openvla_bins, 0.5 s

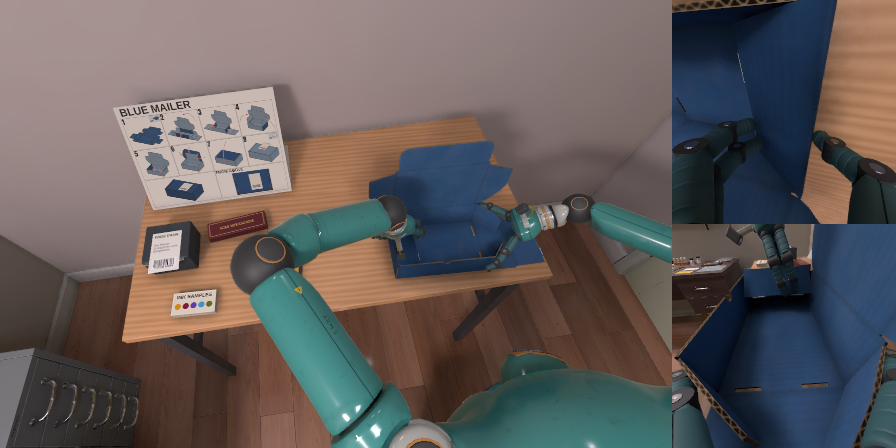R 373 32 946, -88 29 38, -6 -85 52, 126, tips 0 -92 134, 12 90 137, -12 86 139. L 168 27 945, 26 21 94, -96 16 23, 58, tips 0 40 145, 12 -39 146, -12 -31 147. Base. Camera 880, -5 -52 -85

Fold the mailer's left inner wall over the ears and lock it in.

128 128 128 128 128 128 255 128 126 127 128 129 127 128 128 128 125 135 133 164 101 131 81 128 122 128 128 133 128 128 132 128 128 128 128
